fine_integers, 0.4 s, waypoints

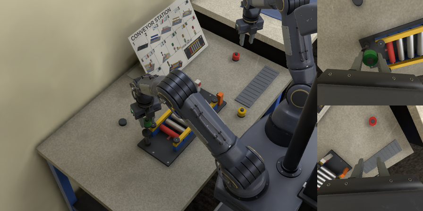R 431 -424 215, 0 0 -100, -55 -84 0, 34. L 515 156 145, 0 0 -100, -38 -92 0, 35. Base. Camera -192 851 1447, 43 -47 -77, -76 -65 -3
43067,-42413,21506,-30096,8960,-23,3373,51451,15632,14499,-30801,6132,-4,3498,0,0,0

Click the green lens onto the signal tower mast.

42874,-42348,21639,-30095,8960,-38,3373,51283,15706,14614,-30804,6132,-31,19,-20,12,0
